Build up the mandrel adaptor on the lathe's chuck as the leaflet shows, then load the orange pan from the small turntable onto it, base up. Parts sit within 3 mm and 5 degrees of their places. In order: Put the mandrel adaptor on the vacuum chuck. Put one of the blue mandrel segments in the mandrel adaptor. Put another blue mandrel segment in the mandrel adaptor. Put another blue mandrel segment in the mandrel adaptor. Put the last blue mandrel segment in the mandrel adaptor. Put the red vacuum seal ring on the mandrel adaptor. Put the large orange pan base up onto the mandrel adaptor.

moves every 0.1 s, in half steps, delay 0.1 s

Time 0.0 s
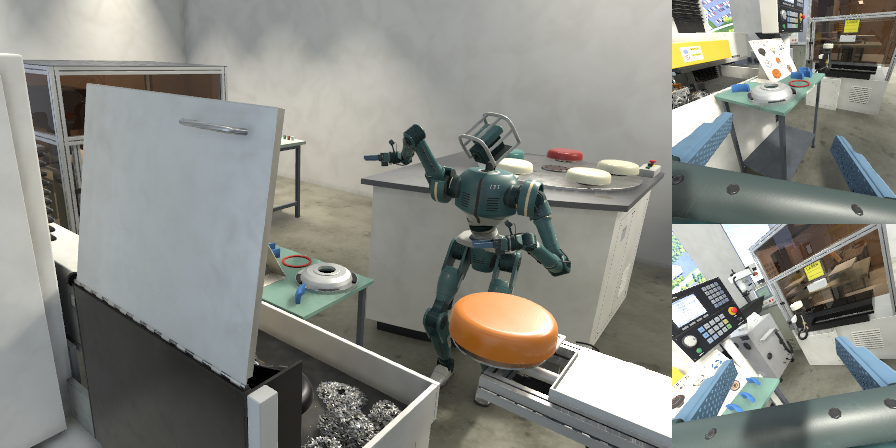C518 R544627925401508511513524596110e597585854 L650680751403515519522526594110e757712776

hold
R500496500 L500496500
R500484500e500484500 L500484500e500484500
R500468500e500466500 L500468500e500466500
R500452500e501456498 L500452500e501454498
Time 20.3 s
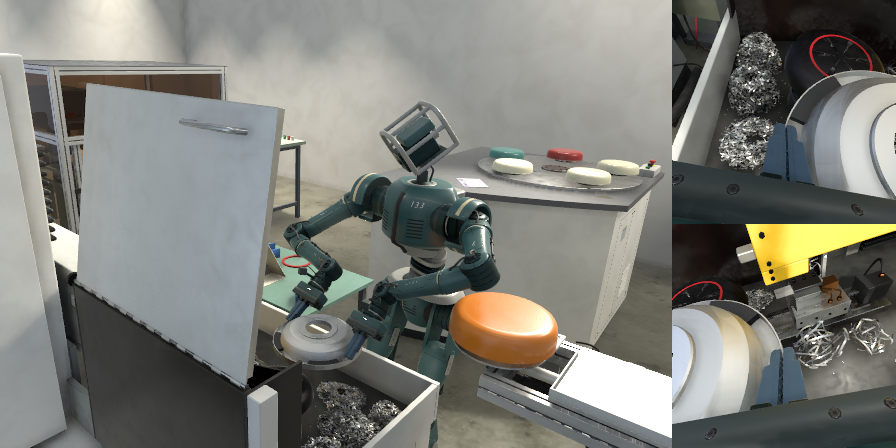C518 R472700614441560446432498573002e470663711 L517701566449569448430503572000e601628558

R475490449 L457488469
R457490427 L438488447
R444490413 L428488431
R440488406496502501500 L424486424
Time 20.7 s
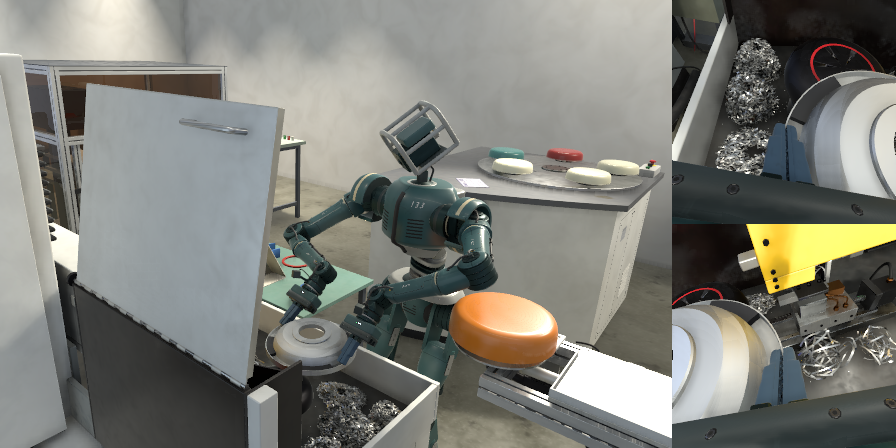C518 R466701606441560446431498573001e471662706 L510701558449569448431503572000e598628558

R440488406 L427488423
R442488406 L429488423
R445488409497500503500 L432488424e449496517
R450494415 L437494430
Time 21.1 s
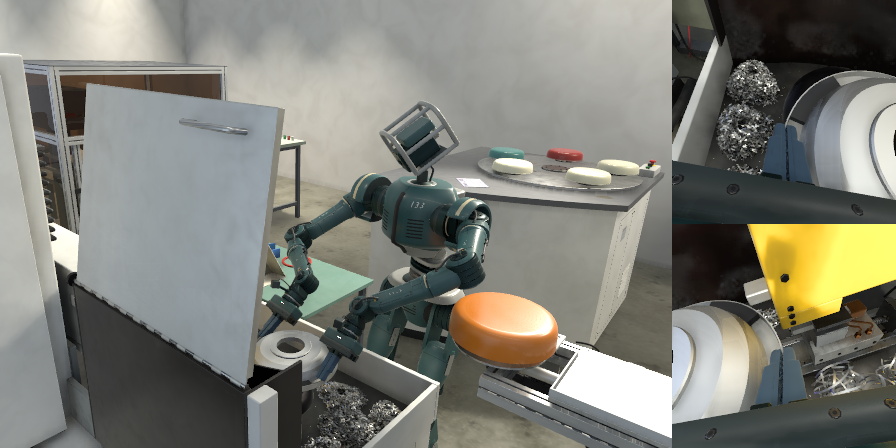C518 R452701587441560446432499573001e473659692 L496702540449569449431502572000e590628561

R456502421 L444502436
R474522445 L462522460
R491538472 L479538486
R503542490 L491542504
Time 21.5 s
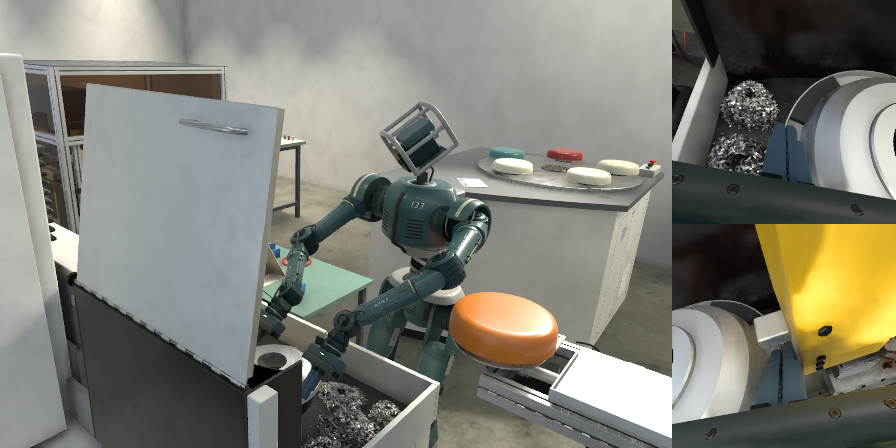C518 R442705573441560445431499573001e481657677 L486706525448569449431502572000e580632565

R504534495 L493534508
R499520498 L492524514501504502500
L488512519
hold
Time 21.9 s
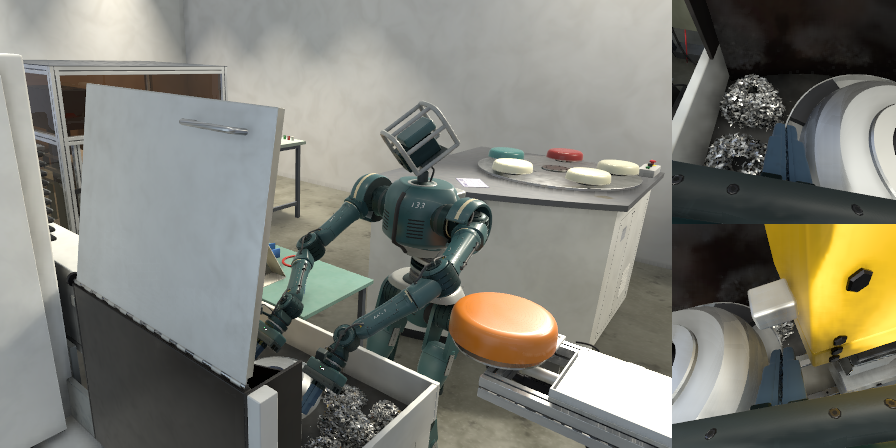C518 R443714571442560444430500572001e485660674 L487714523449568448431503572000e578638568

hold
R501500511494510507500 L480494517496512505500
R506508516489516509500 L475496514491518508500
R504514514490514507500 L475502516493516508500
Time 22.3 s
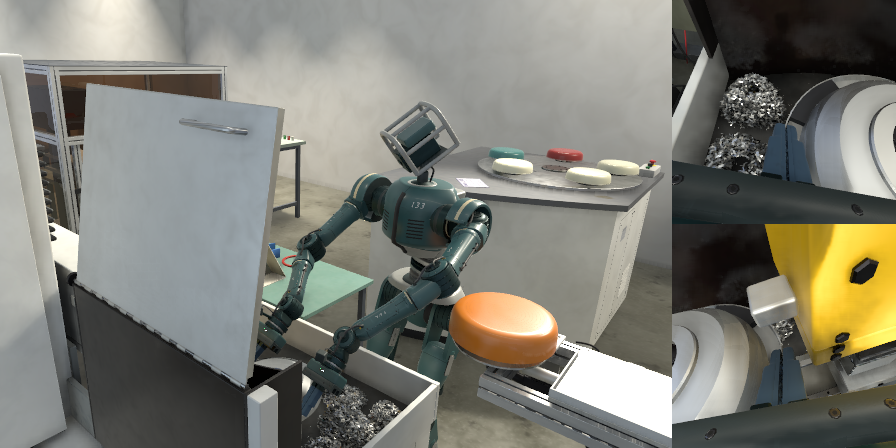C518 R444715571441558444432500573001e486661674 L486715523448567448432504573000e578639568

R498512508 L480510519
R494512505 L483514522
R493514504 L483516522
L483518524
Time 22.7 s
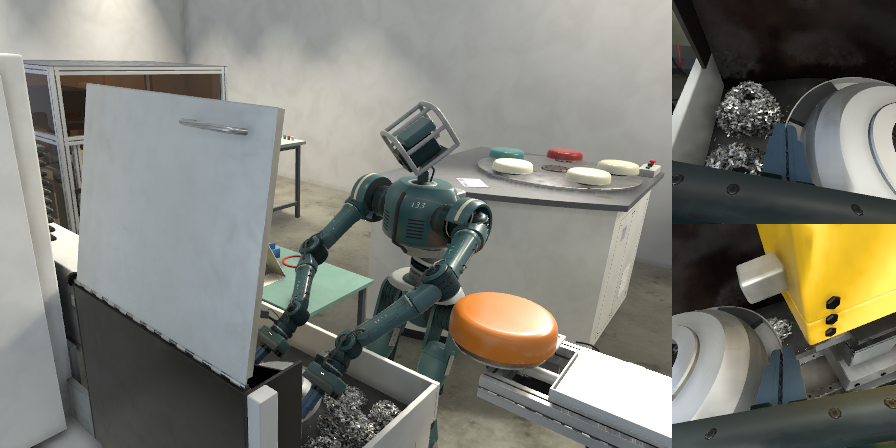C518 R445717572437554444435503576001e488664674 L485716522443563447435506576000e578642568

R491510502
hold
hold
R496504501504504501512 L490506512506506502513
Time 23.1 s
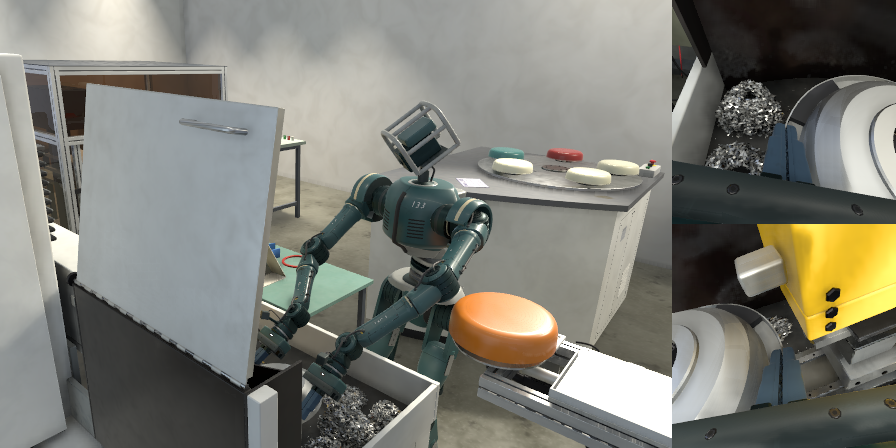C518 R446718573437553444435503576001e488664674 L485717522443563447435506576000e578643569

R500500500 L497502503
L501498496
R506494502 L503490497
R510476507498498499500 L508476502498498499500
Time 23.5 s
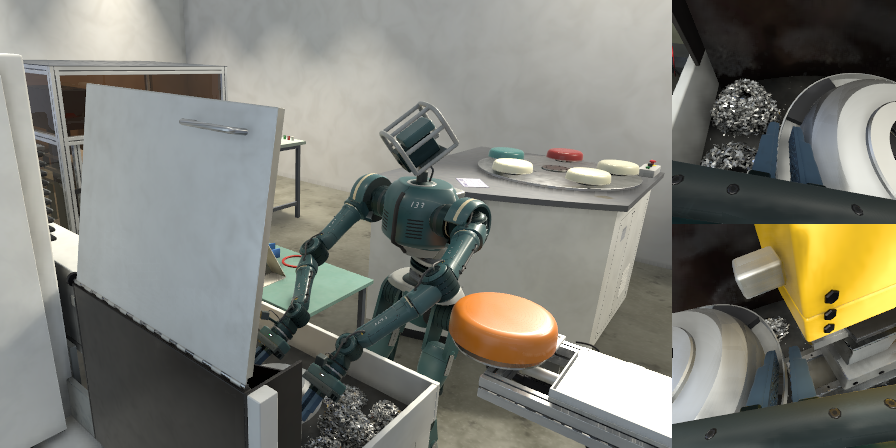C518 R445718573435554446436502577013e488664674 L485717523442564449437504578013e578642568

R517454513498496499500 L514456510494496498500
R535440537 L533444528
R549440560500498500500 L550440544
R530450584501496498500 L552428544
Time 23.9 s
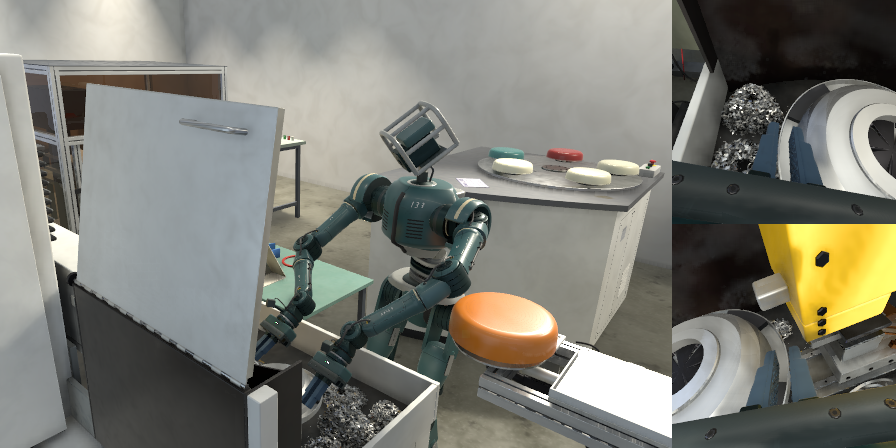C518 R451709578437553444435503576013e482664681 L490708526443563447436506576013e584637564

R498458599503496497500 L541414539e559434477
R477468608505494497500 L530406534502502501500
R472476611505494497500 L528404531
R472484611505494497500 L529412529502504501500
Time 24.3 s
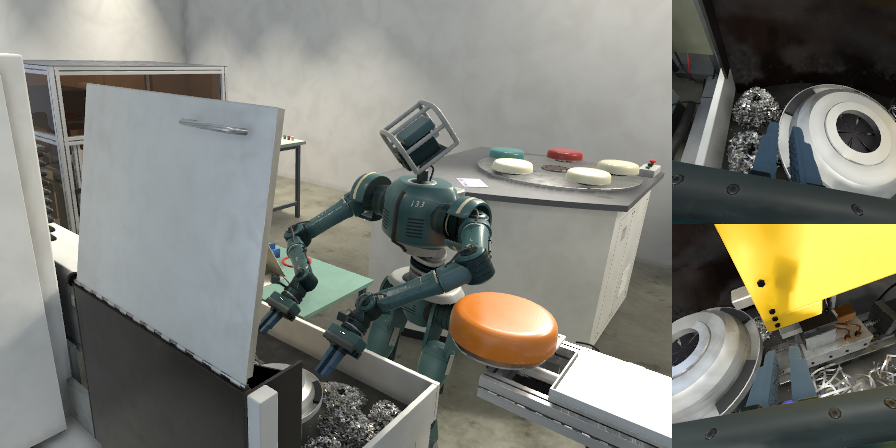C518 R451700599440555442432502573013e471661701 L499690534442562447436506577013e597624559

R472486611505494497500 L527416529
R473488607502492499500 L521434523502502499500
R473490600502494499500 L514454517
R479492581502496499500 L507476506
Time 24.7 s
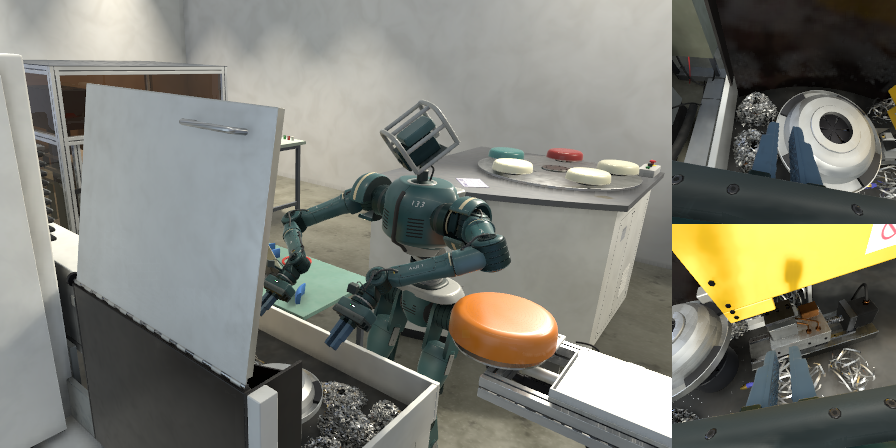C518 R445697622443557441429501570013e466654725 L504674540441563449438505578013e606615558

R486494556502496499500 L502492501
R494496529502498499500
R497500512
hold
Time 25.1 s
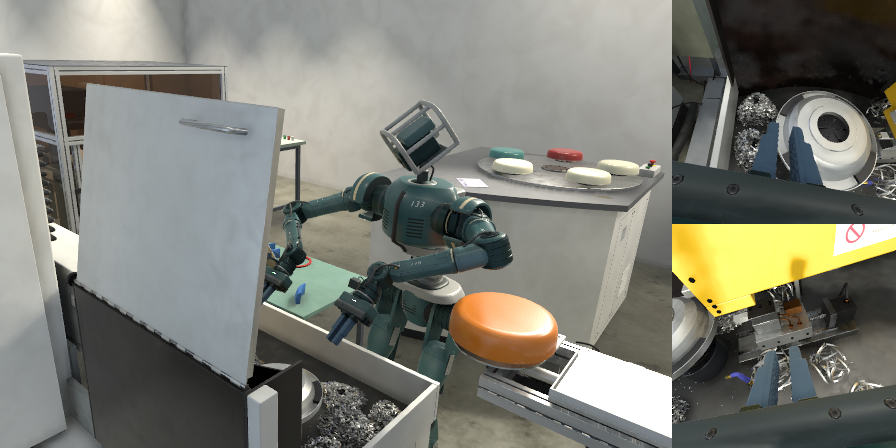C518 R443695632445559441427501568013e467649738 L505672540442563449438505578013e607613558

hold
B499500499
B492498489
B480496472
B468494455
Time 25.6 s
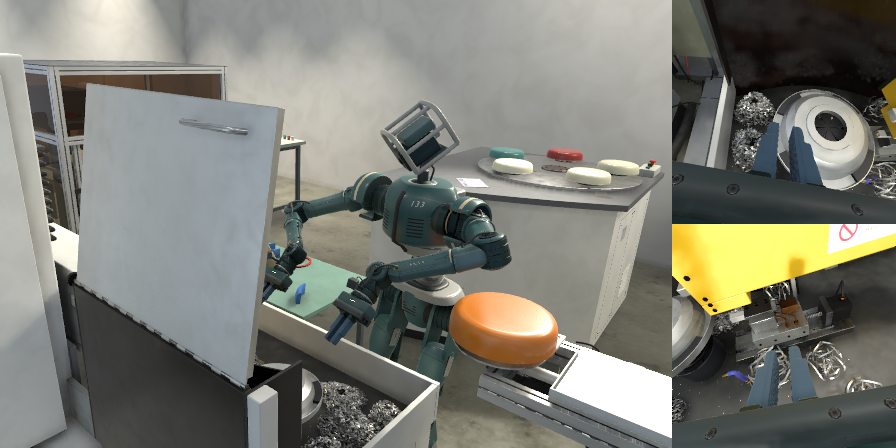C518 R443696636444559442429501570013e468649740 L503673543441564451439505579013e607613558

L502494507 B460492445
B460492444
B467493453
B478496468
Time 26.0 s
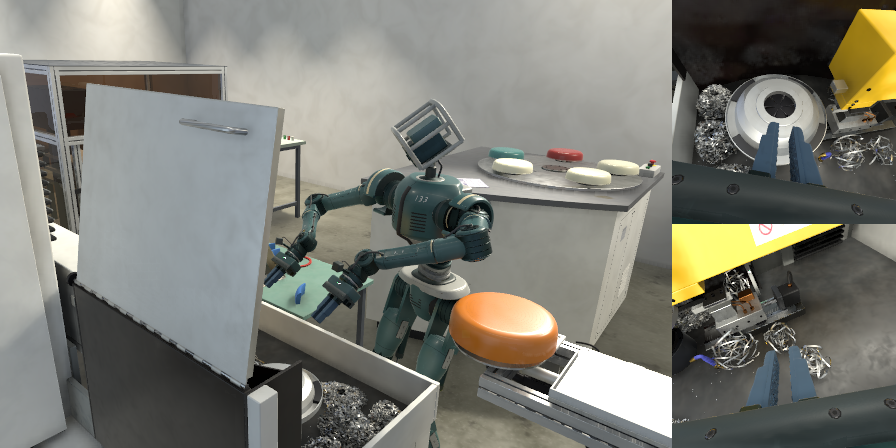C518 R447696672435559451440501580013e486649769 L492672571434563460452505588013e597613569

hold
L499504496500502500500
hold
hold
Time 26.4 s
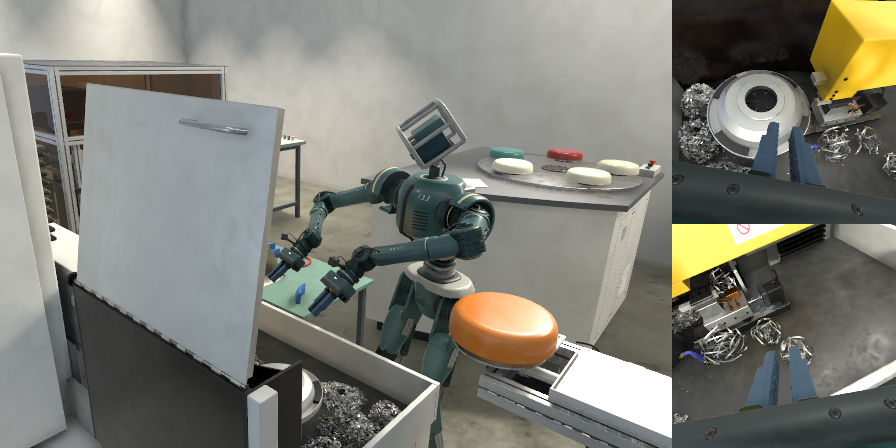C518 R449696680434559454443501582013e495649779 L490672577432563463456505590013e594613573

hold
hold
hold
hold
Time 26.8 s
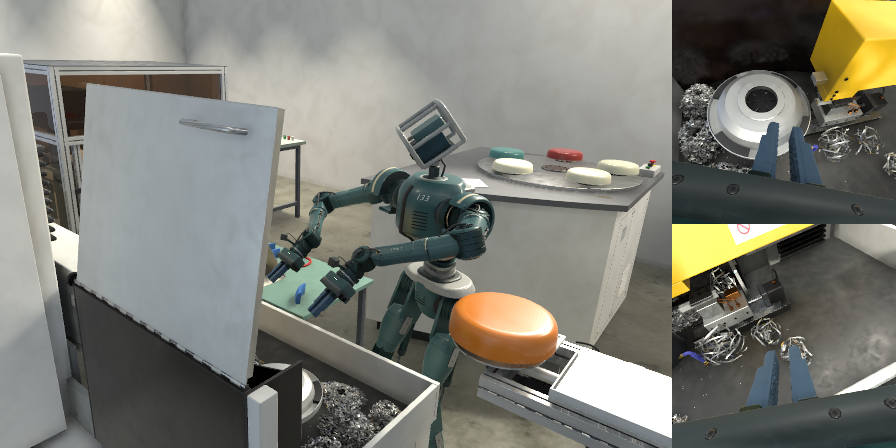C518 R449696680434559454443501582013e494649779 L490672577432563463456505590013e594613572

hold
R502502528495504496540
R505506556488510492540
R510508586481516488540
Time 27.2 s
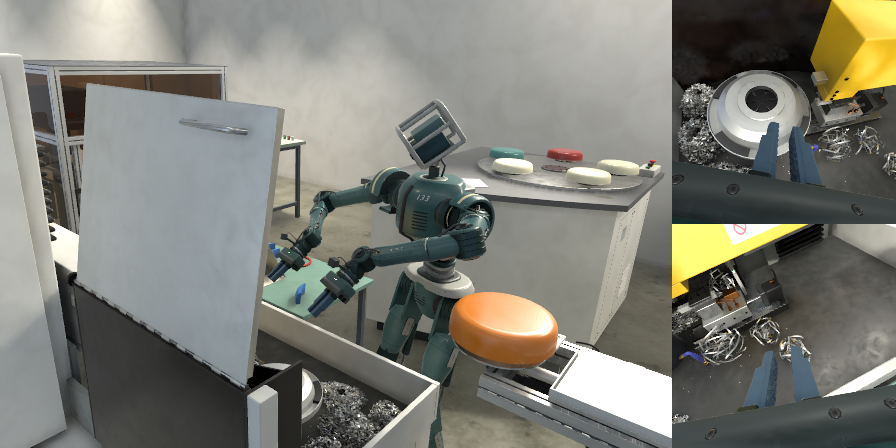C518 R449696683434559454445504584021e495648780 L490672577432563463456505590013e594613572

R516508603477518485540
R519510614480520482540
R523512613483520480540
R523512613487522480540
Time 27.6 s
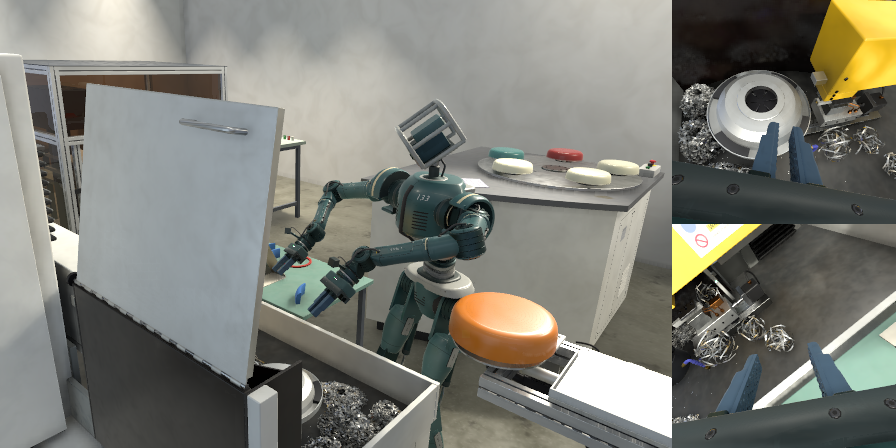C518 R452698705434560454459522588057e505641797 L490672577432563463456505590013e594613572

R525512615492524479540
R523512615495526480539
R519512620498528479500
R512510622504530480500
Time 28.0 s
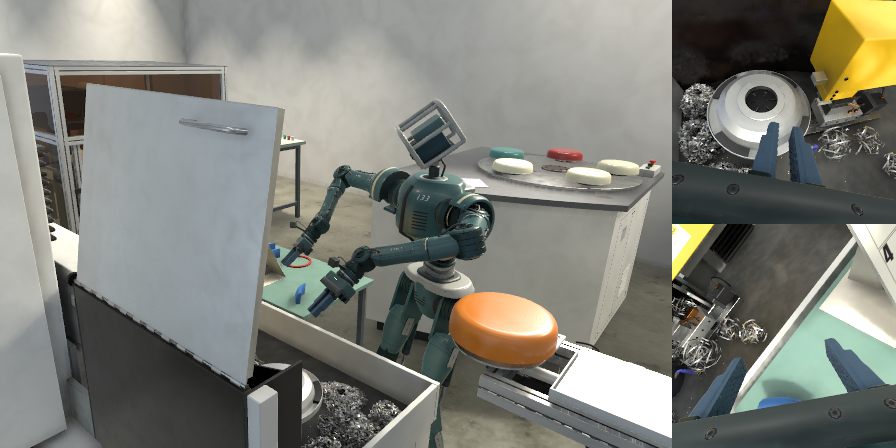C518 R457700726436566461476532592089e516626809 L490672577432563463456505590013e594613572

R506506623507530483500
R498504622513530485500
R488502621517530486500
R479498621520528489500e522468504
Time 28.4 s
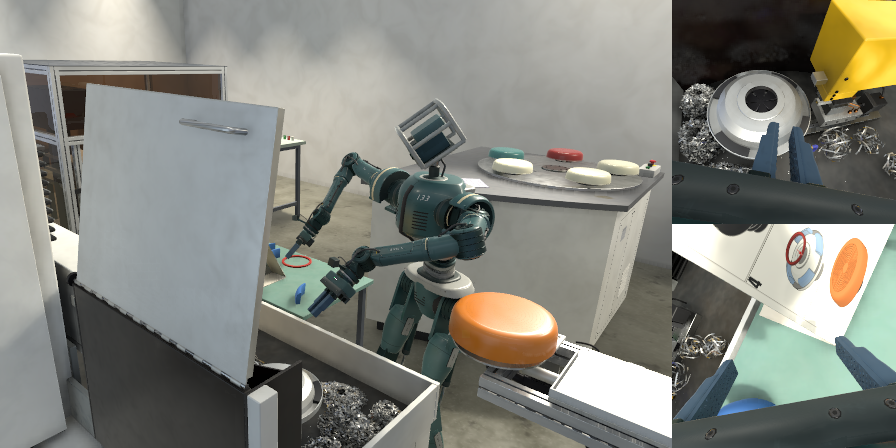C518 R458702755439577480503527596110e525613813 L490672577432563463456505590013e594613572

R469496620524528490500
R458494615526526489500
R447496610527526487500
R434504598526524483500
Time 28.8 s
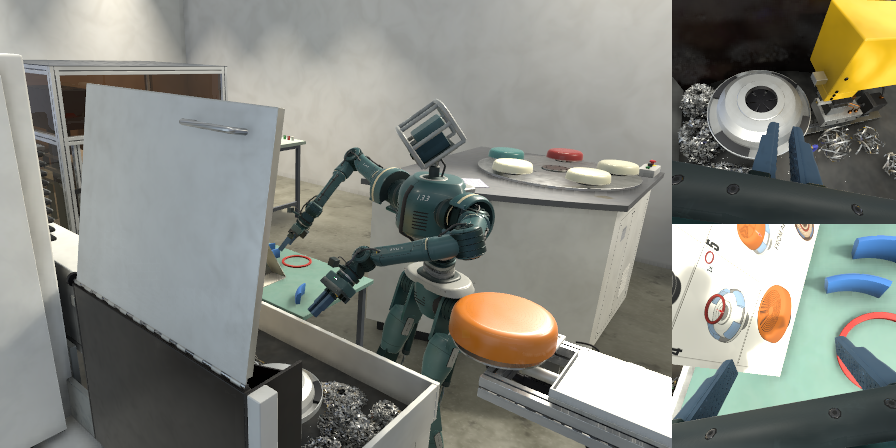C518 R451701780444583506524510597110e527607814 L490672577432563463456505590013e594613572

R427516587521524479500
R431536574506526479500
R440552572495530482500
R461554578492534493500
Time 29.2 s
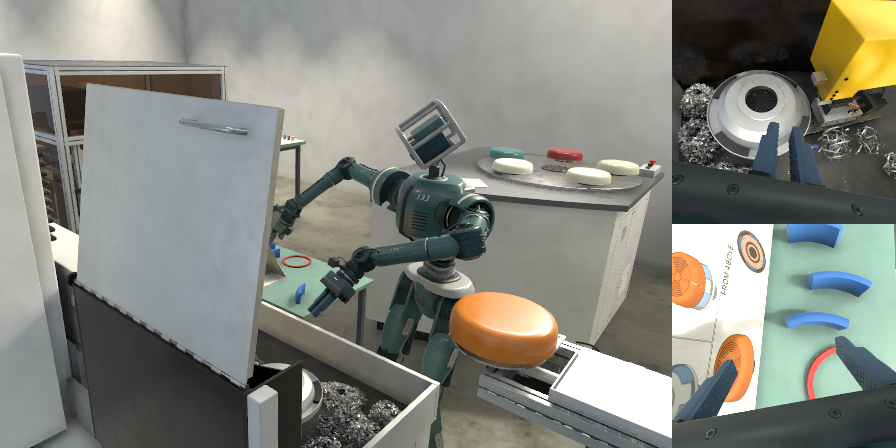C518 R436707798460588523542495591110e520617811 L490672577432563463456505590013e594613572

R481544586494534505500
R496528578497526510500
R500514558500518508500
R501506532500510506500
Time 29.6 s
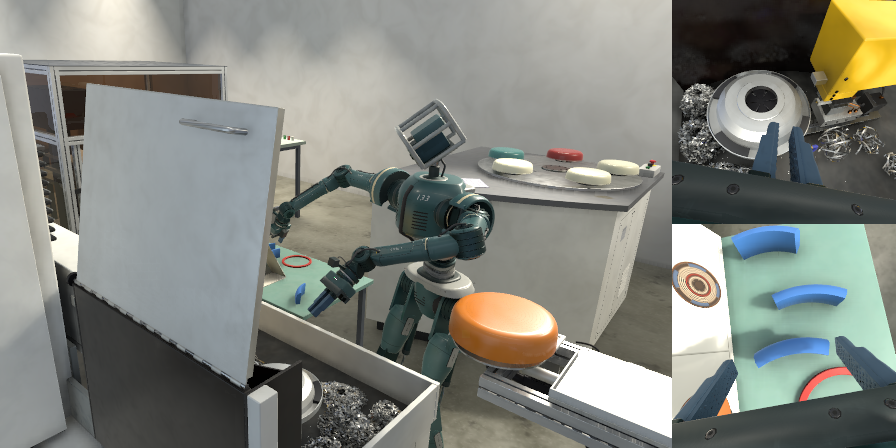C518 R433715814464589528560500580110e516626809 L490672577432563463456505590013e594613572

R501502511501504502500
hold
hold
hold
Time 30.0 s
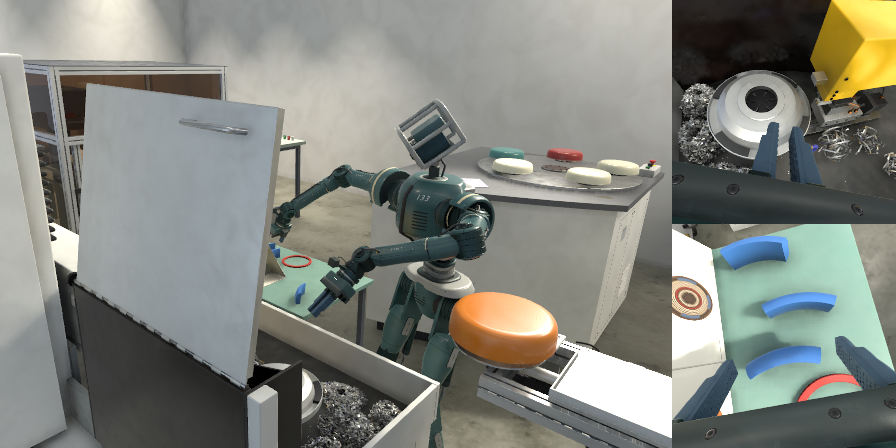C518 R433715817463588529562500578110e516626809 L490672577432563463456505590013e594613572

hold
R499500498
hold
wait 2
R494522498500498500500
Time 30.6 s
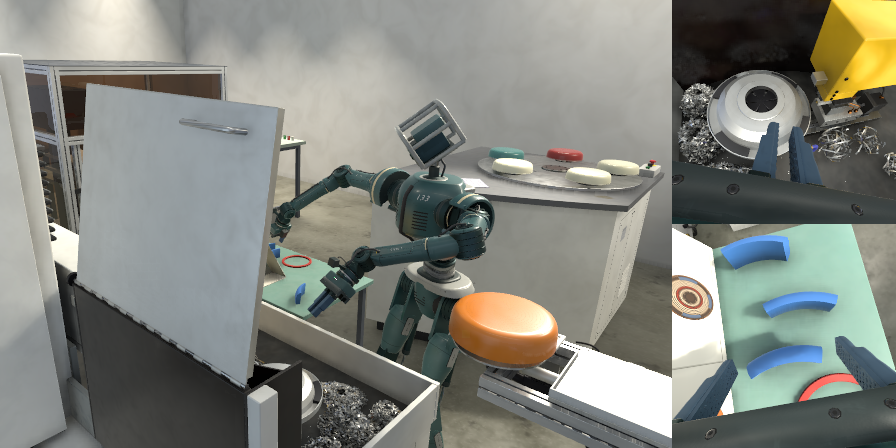C518 R433715817463588529562500578110e516626809 L490672577432563463456505590013e594613572

R490544499500494500500
R489552501
R493544504
R497540503
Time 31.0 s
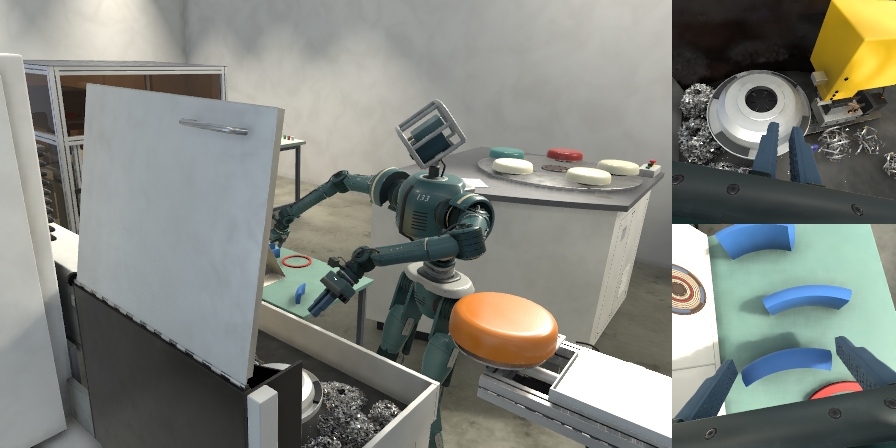C518 R431723817463588528560500580110e514632807 L490672577432563463456505590013e594613572

R498536501
R498524501
hold
hold
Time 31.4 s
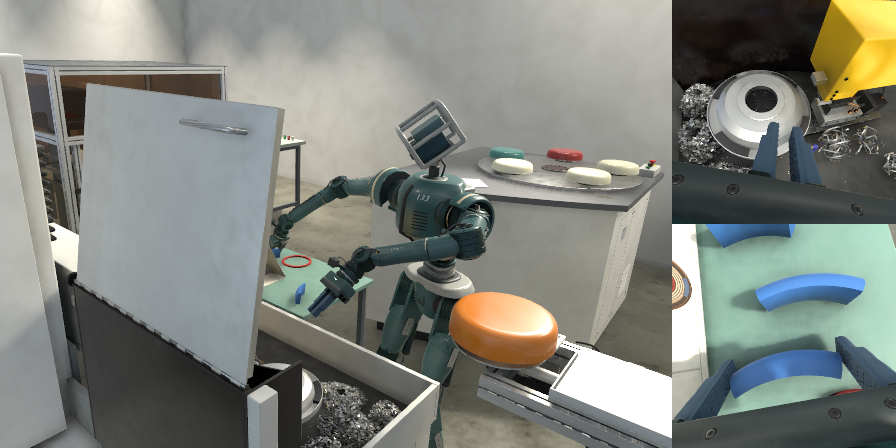C518 R430730817463588528560500580110e513637805 L490672577432563463456505590013e594613572

R500498500500500500460
R500500500500500500460
R500500500500500500460
R500500500500500500490
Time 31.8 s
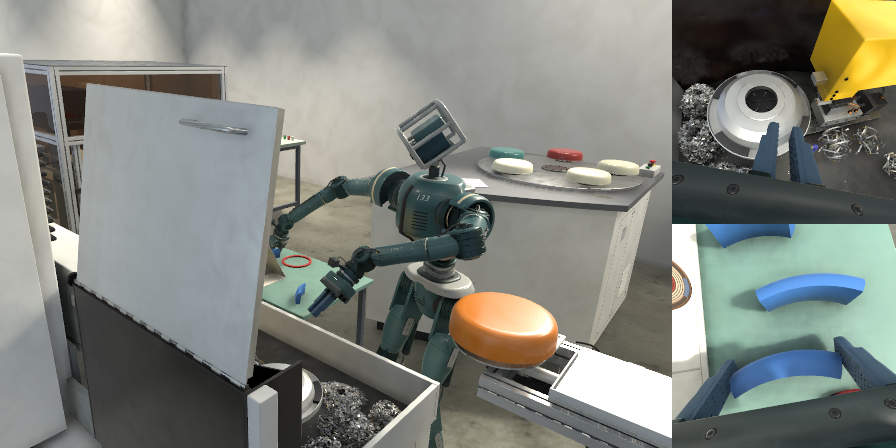C518 R430729817463588528560500580107e513638805 L490672577432563463456505590013e594613572

R500500500500500500490
R500500500500500500490
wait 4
R500474500 L500480500
R500446500 L500456500
R500420500 L500430500
R504408493499498502500 L500416500
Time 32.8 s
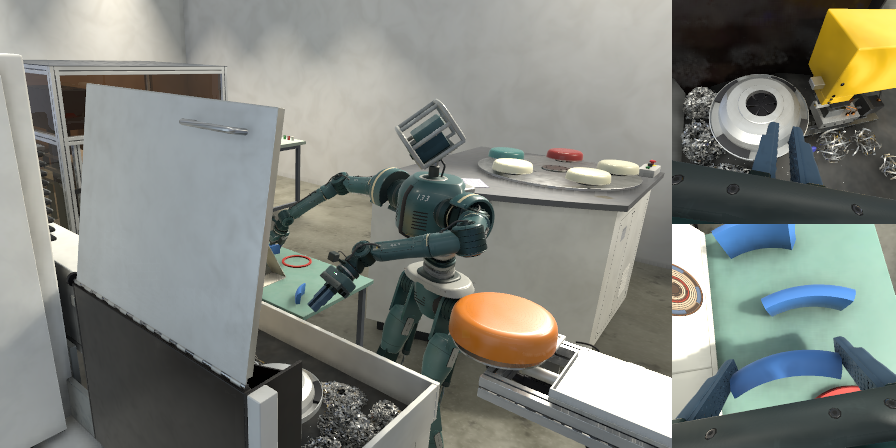C518 R430722817463588528560500580107e514634807 L490666577432563463456505590013e595611572

R515412471499488504500 L500414500
R527430443497476503500 L502422501
R535452421496468505500e531436515 L500436500
R539466407495466509500e530446511 L500454500
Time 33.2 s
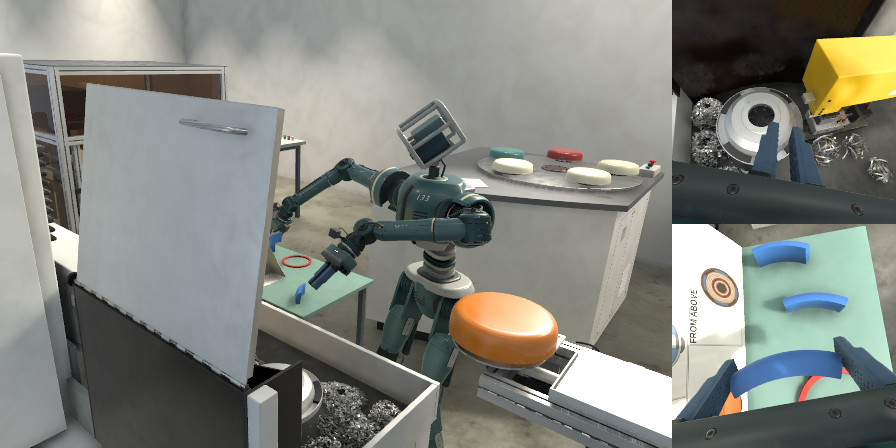C518 R433707811458587524553502585107e519618811 L490651577432563463456505590013e598604573

R541476402495464511500e527456508 L500476500
R544482400495462509500e525466507
R542482398497464512500e519476506
R541484395497464512500
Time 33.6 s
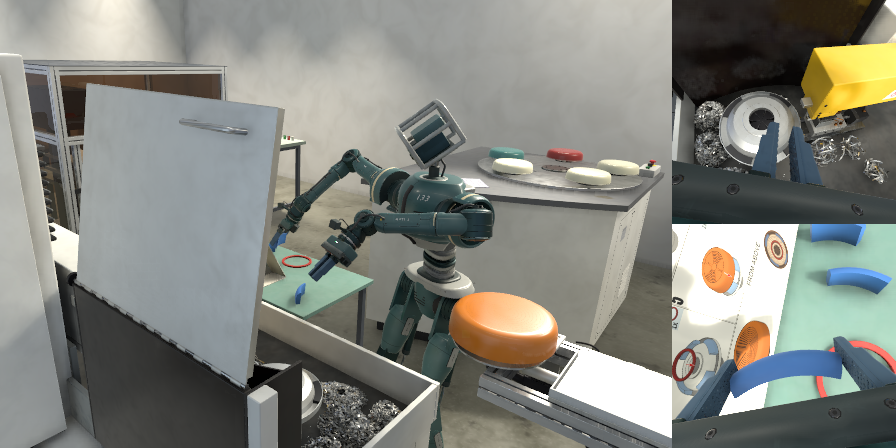C518 R443700789447584508526508596107e525609813 L490644577432563463456505590013e599601574

R541486395497464512500
R539488393497464512500
R537490392499464512500
R534490389499464512500
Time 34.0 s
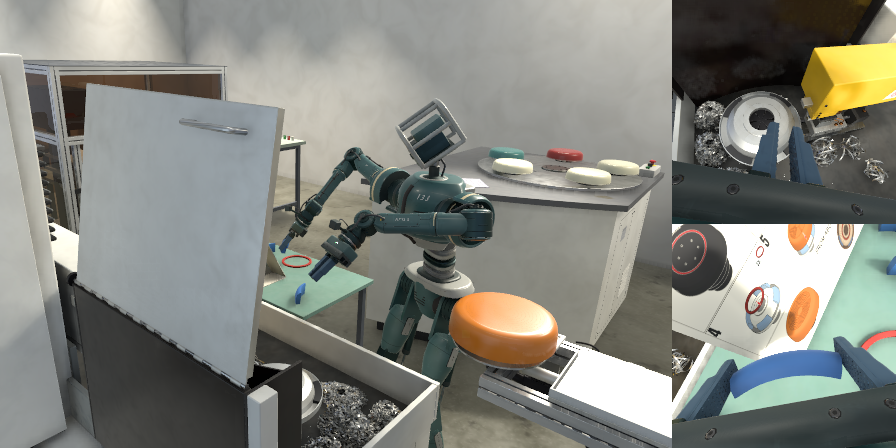C518 R451697767439579491500511599107e527607814 L490645577432563463456505590013e599601574

R530490388501462513500
R528490387501462513500
R526490389501464511500
R522490388504464509500
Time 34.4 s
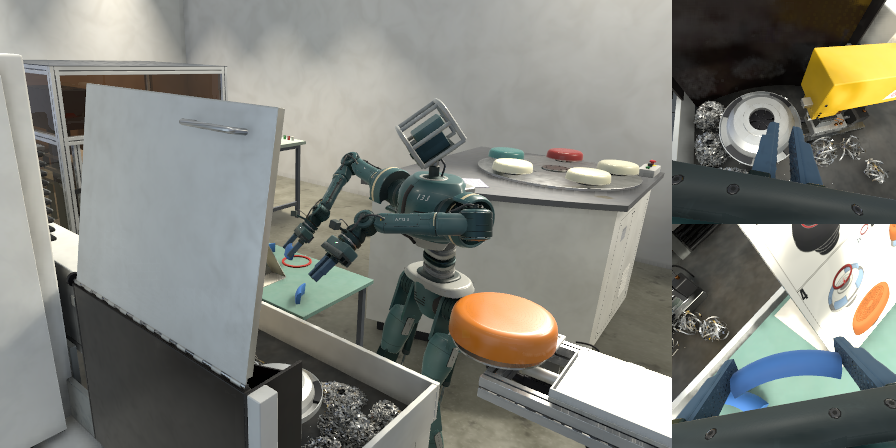C518 R458695743437573475472509596107e524612813 L490645577432563463456505590013e599601574

R516488386504464509500
R512486387504464507500
R506484393505464506500
R503484403507466504500
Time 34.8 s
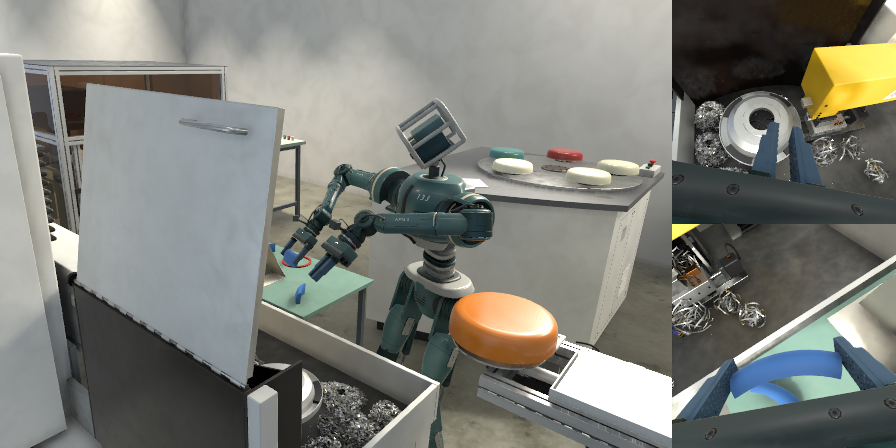C518 R461692722440571462451505587107e516625809 L490645577432563463456505590013e599601574

R501488423506474502500
R500490442504480501500
R498494470
hold
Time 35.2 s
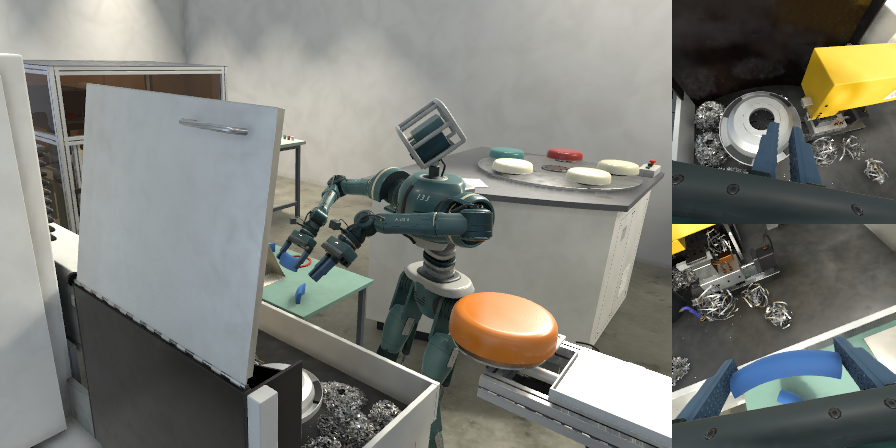C518 R461690705448571453434500575107e509636803 L490645577432563463456505590013e599601574

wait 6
R499500502
hold
hold
hold
B501500502
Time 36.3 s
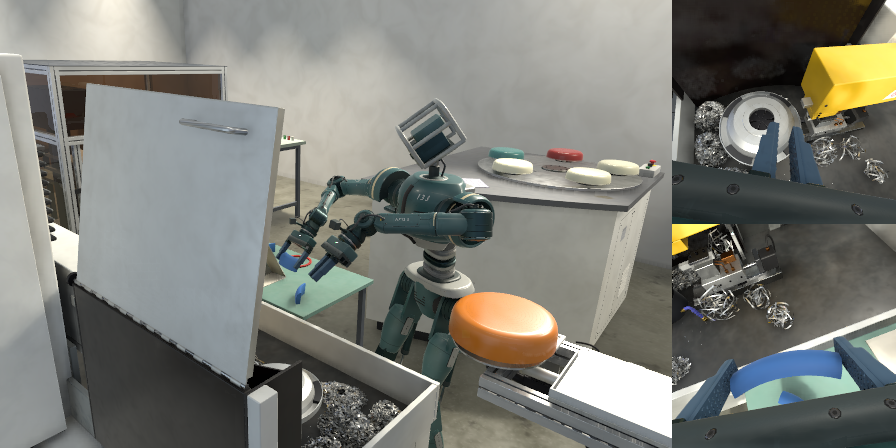C518 R461690705448571453434500575107e509636802 L490645577432563463456505590013e599601574

B502501509
B503502518
B504502528
R502498499 B506503537
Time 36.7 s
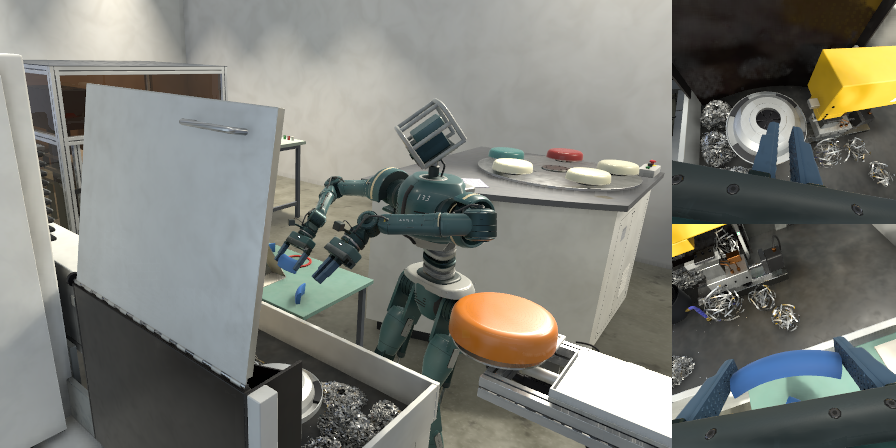C518 R461690699449571452431500572107e506636799 L494645572433563460453505588013e601601573

B507504546
B508505554
B509505561
L500500500 B511506567
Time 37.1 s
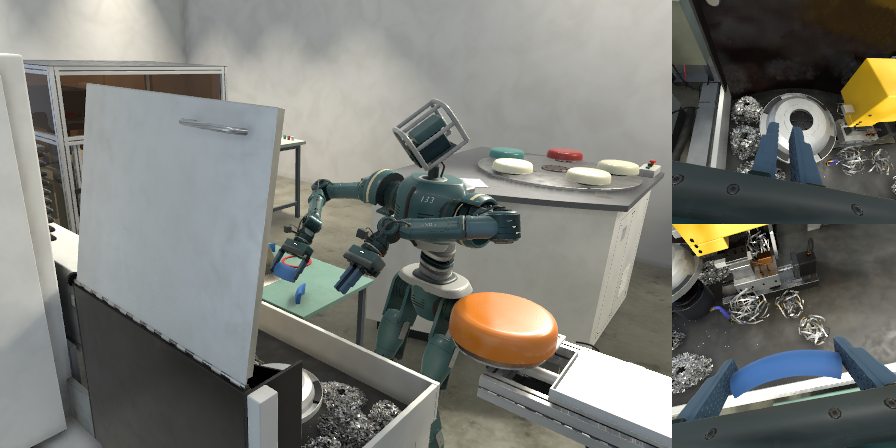C518 R461690680455571446423500564107e493636783 L509645558439563453443505582013e616601572

B512507572
B512507578
B512507581
B513508582
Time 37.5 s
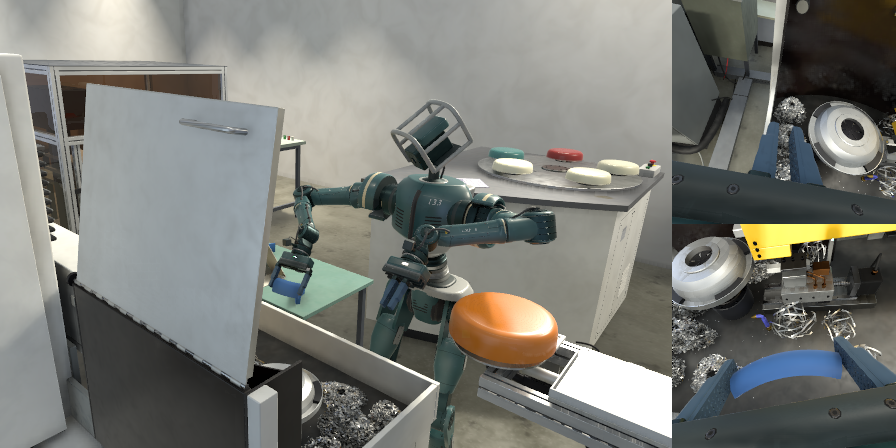C518 R466690646468571438411500546107e475636755 L538645538450563441427505568013e641601573

B513508583
B513508584
B513508583
B512508580
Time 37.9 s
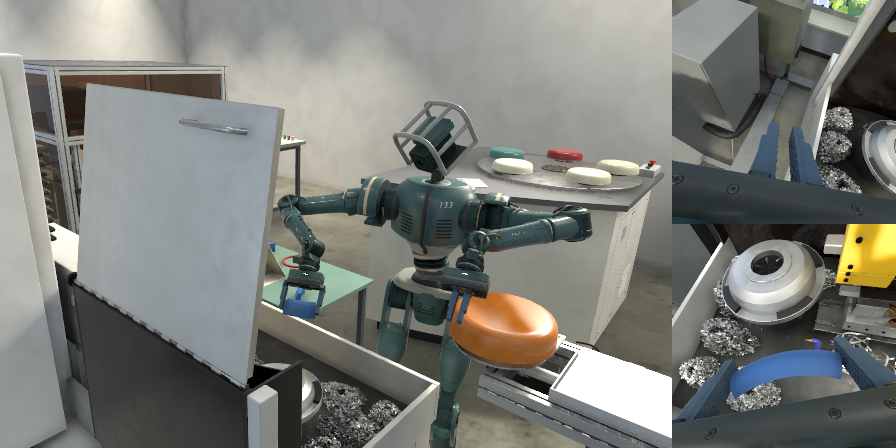C518 R483690606486571431402500520107e463637717 L582645521468563430411505545013e668601582

B511507576
B511506572
B511506566
B510505559
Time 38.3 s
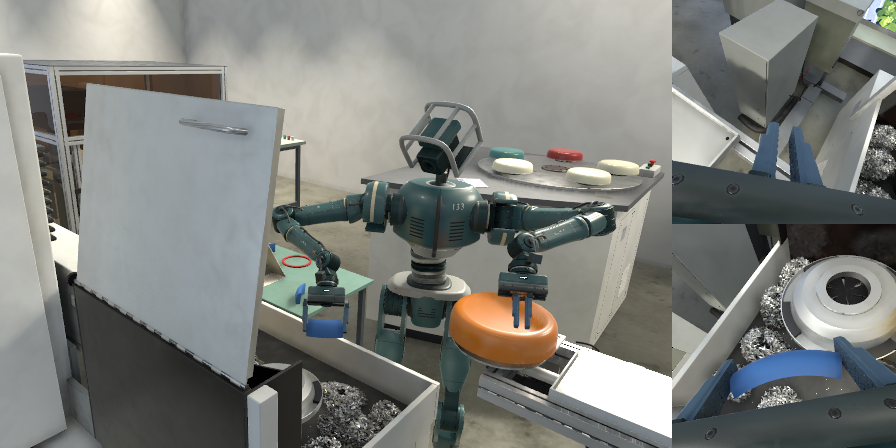C518 R504689578501571430400500498107e461637681 L620645517484563424403505525013e691601595

B508505553
B506504544
B505503534
B504502526
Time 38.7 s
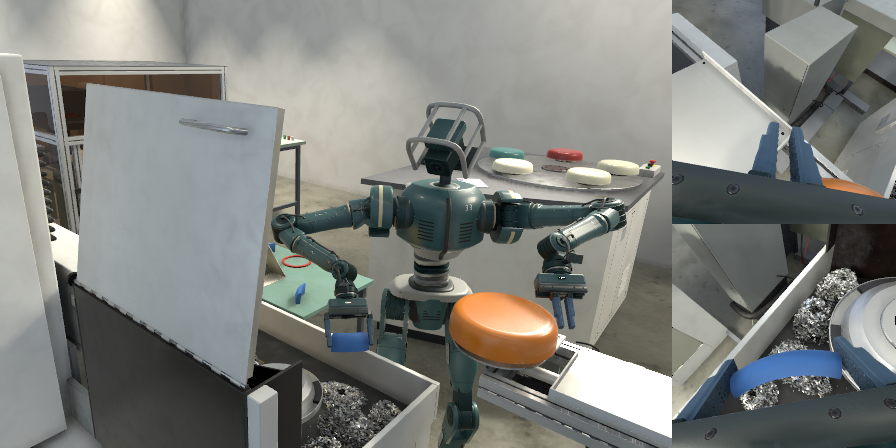C518 R522689562511571431401500484107e464637656 L645645518495563423401505511013e704601607

R498500499 B503501517
hold
hold
hold
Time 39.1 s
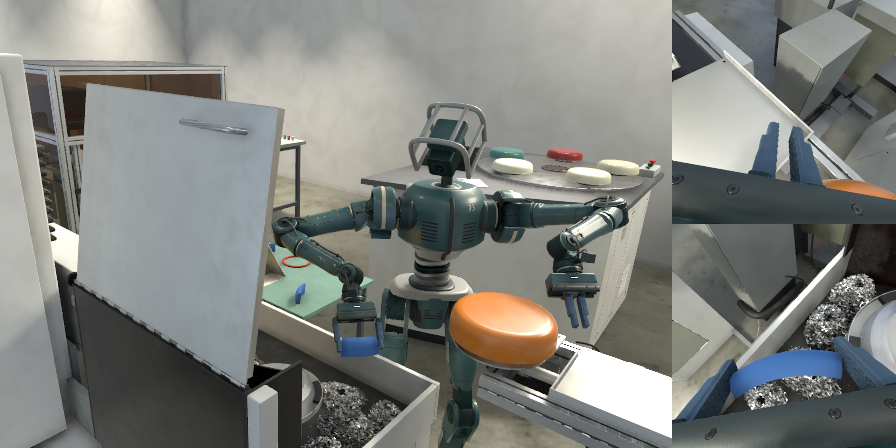C518 R527689558514571431402500480107e466636647 L651645519498563422400505507013e708601612

R484502506495494496500 B500500501
R468504511487488494500
R449504517480482490500
R442502521476480489500
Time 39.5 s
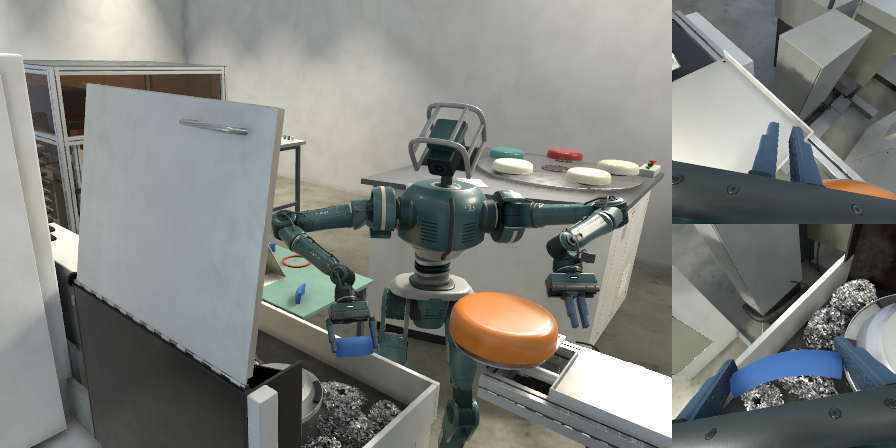C518 R523690559519568429403501476107e464632652 L652645519498563423400505506013e708601612

R449502518481480493500
R466504511489482495500
R472502504492486498500
R470500504492488498500
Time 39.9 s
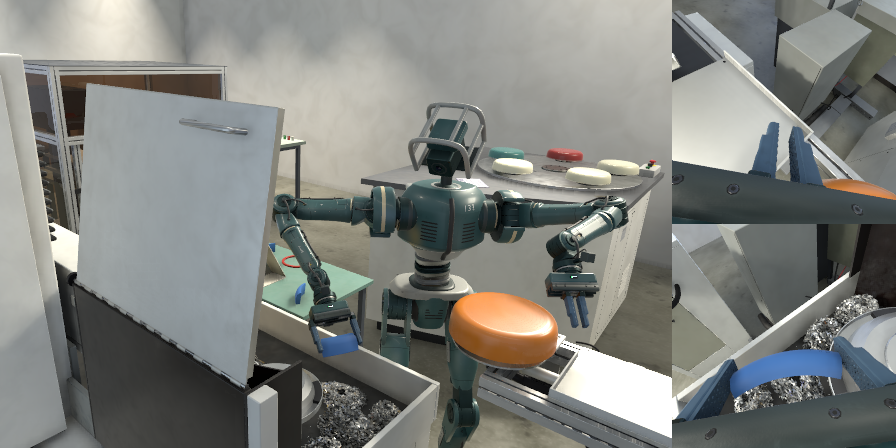C518 R513691562533557424407503462107e463621660 L651645519498563422400505506013e708601612

R468500503492488498500
R457500496494480498500
R443502490497472503500
R437506482504466509500
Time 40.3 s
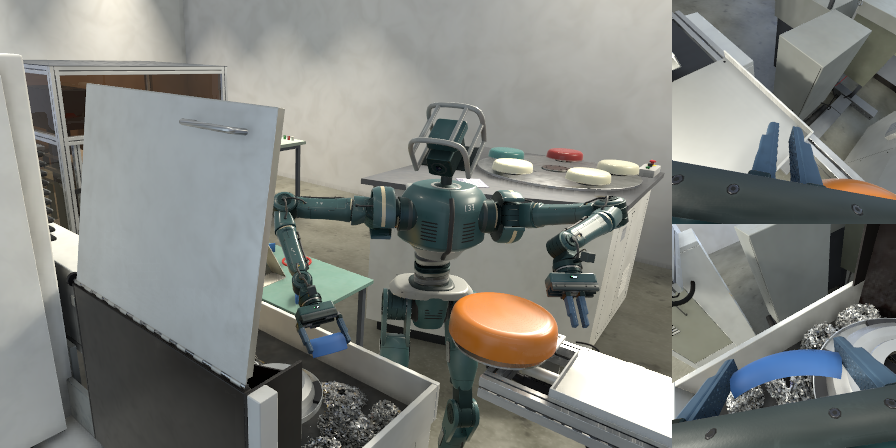C518 R504691562544552427414502449107e463620662 L652645519498563422400505506013e708601612

R442504469511468514500
R444506463518472518500
R445510459523478521500
R446514455524482524500
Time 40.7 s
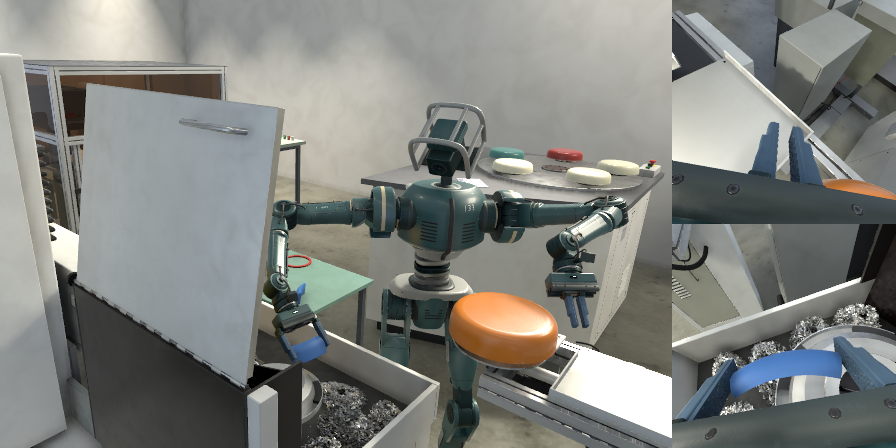C518 R492692555553563443427499431107e463625657 L652645519498563422400505506013e708601612

R448518456526486526500e518550430
R450520458526490526500e523538421
R451520461524492526500e528530419
R457520469521494523500e528520431
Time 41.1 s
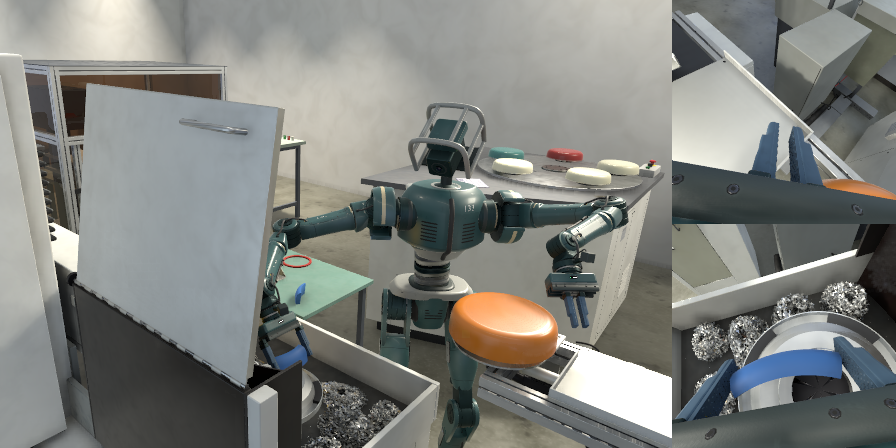C518 R481696546545581461434500425107e467636643 L651645519498563422400505506013e708601612

R467516476513496518500
R481510486507498512500
hold
hold
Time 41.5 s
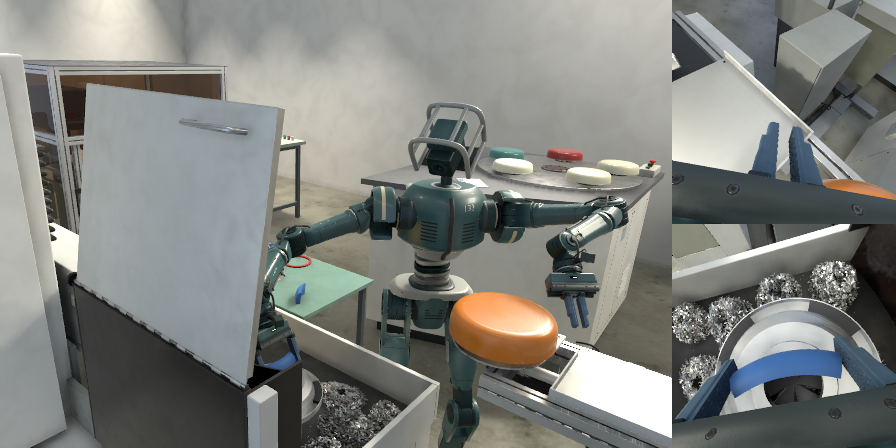C518 R475699542536588470436500423107e471639631 L651645519498563422400505506013e708601612

R500500500500500500500
hold
R502500499
R516504488
R535510473499498498500
